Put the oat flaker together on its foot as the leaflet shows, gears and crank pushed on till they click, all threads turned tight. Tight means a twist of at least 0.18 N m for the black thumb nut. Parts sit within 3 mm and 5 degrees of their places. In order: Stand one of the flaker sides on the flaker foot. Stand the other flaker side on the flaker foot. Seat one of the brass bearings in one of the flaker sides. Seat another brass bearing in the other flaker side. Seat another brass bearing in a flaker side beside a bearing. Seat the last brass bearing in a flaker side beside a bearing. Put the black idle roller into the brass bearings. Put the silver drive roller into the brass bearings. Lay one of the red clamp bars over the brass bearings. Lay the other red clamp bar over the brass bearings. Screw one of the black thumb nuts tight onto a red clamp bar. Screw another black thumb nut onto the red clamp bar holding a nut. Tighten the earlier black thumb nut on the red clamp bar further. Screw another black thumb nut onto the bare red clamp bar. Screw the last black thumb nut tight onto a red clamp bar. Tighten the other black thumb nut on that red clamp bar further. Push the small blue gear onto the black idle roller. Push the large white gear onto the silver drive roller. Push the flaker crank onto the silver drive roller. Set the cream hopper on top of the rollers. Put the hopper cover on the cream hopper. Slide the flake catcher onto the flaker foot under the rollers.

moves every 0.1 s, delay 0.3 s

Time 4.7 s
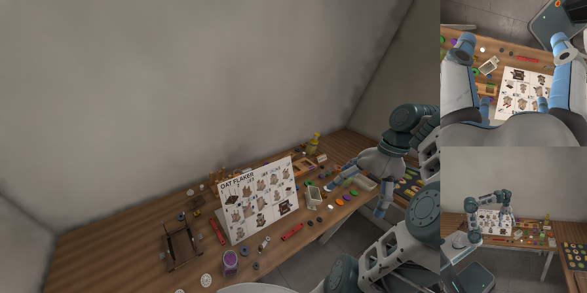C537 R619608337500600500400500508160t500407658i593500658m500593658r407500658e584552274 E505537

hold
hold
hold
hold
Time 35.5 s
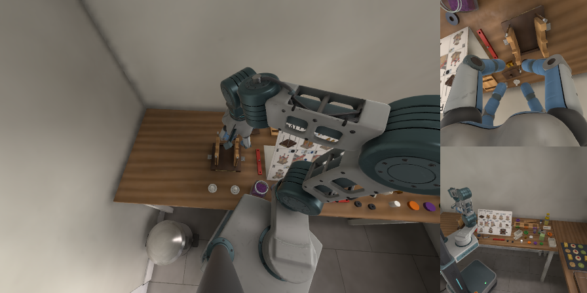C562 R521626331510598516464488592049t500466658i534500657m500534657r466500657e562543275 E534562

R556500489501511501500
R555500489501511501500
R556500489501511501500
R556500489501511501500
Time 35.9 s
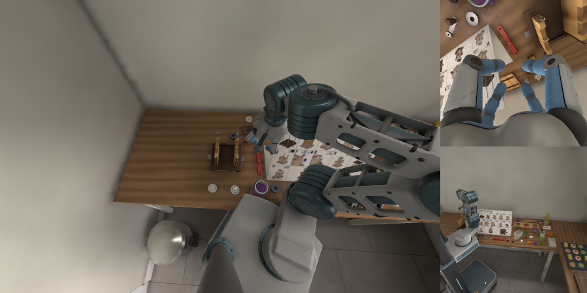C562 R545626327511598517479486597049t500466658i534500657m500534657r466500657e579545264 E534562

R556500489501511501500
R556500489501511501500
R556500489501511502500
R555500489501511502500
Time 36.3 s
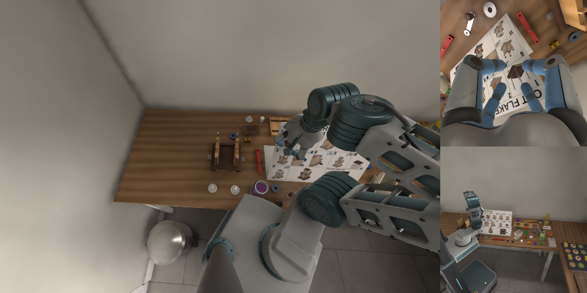C562 R569626322511598517496484599049t500466658i534500657m500534657r466500657e589549249 E534562

R556499489501511501500
R556500489501511501500
R556500489502511501500
R556500489502511501500
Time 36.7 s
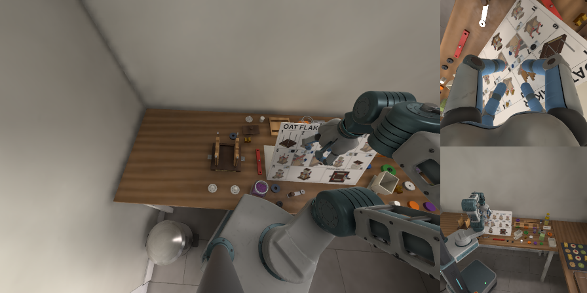C562 R593626317510598516512482598049t500466658i534500657m500534657r466500657e586549237 E534562

R556500489502511501500
R556500489501511501500
R556500489501511501500
R556500489501511501500
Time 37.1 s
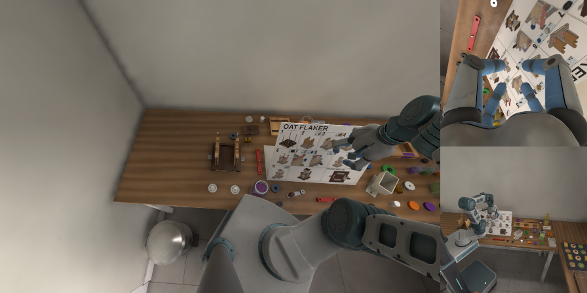C562 R617626312511598517528481594049t500466658i534500657m500534657r466500657e582546236 E534562

R555500489502511501500
R555500489502511501500
R556500488501511501500
R556500489501511501500
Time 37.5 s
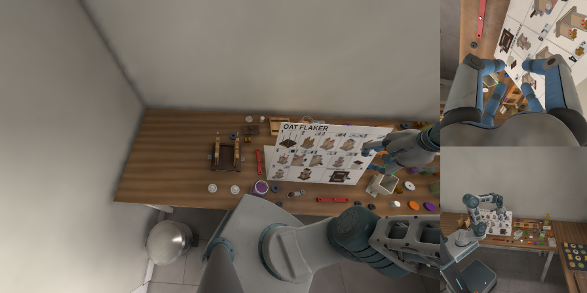C562 R641626308511598516543481588049t500466658i534500657m500534657r466500657e587543243 E534562

R556500489502511501500
R555500489502511501500
R555500489501511501500
R556500489501511501500
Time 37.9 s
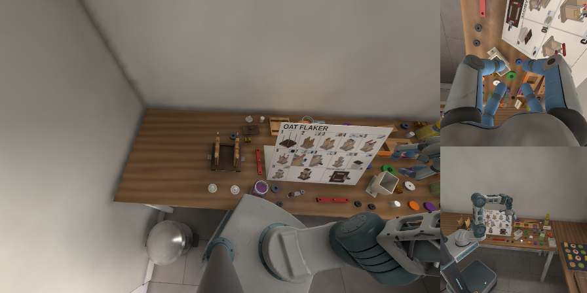C562 R665626303510598516558481579049t500466658i534500657m500534657r466500657e600544250 E534562

R555500490502511500500
R552503490502511500500
R547509491501511501500
R534522494499511502500
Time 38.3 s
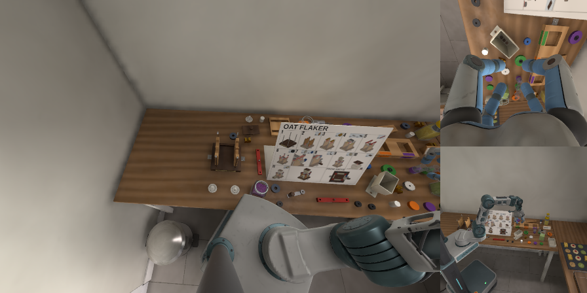C562 R689626298511598516570481569049t500466658i534500657m500534657r466500657e617549254 E534562

R521536497497511503500
R509547500495511504500
R503554502494510504500
R500556502494510504500e514522515
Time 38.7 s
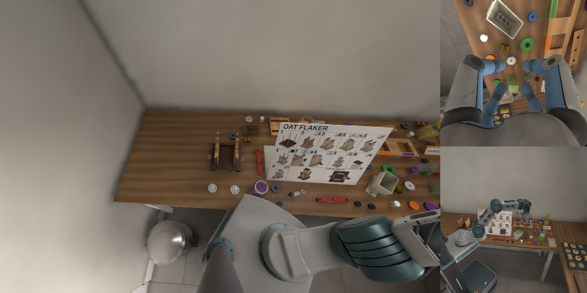C562 R706633295510599514581484556049t500466658i534500657m500534657r466500657e632560257 E534562

R499556502494511504500e515526515
R500553501495509504500
R500548502496507503500
R500535501497504501500
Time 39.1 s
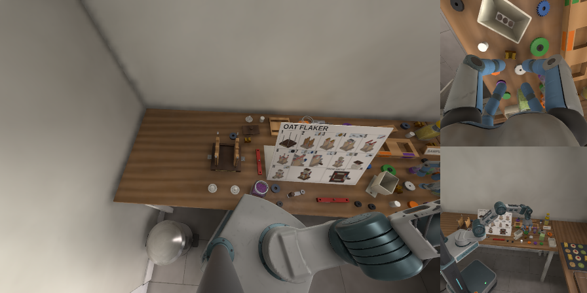C562 R707656294504600505590494544049t500466658i534500657m500534657r466500657e640569264 E534562

R499521500499502500500
R499509499
hold
R500500500
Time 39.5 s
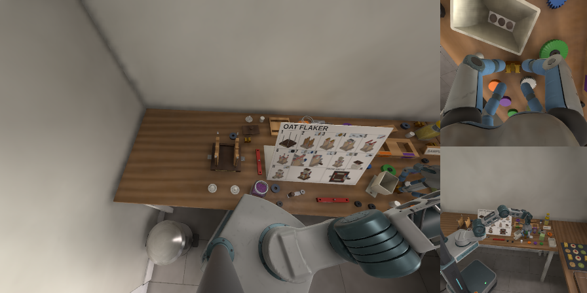C562 R707674295500600500593500536049t500466658i534500657m500534657r466500657e646580269 E534562

hold
R500500500
R500504500
R500508500
R500513499
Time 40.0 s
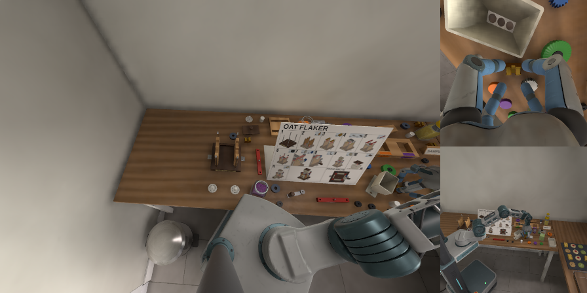C562 R707675294500600500593500536049t500466658i534500657m500534657r466500657e646581269 E534562

R501516499
R500515499
R500510500
R499505500
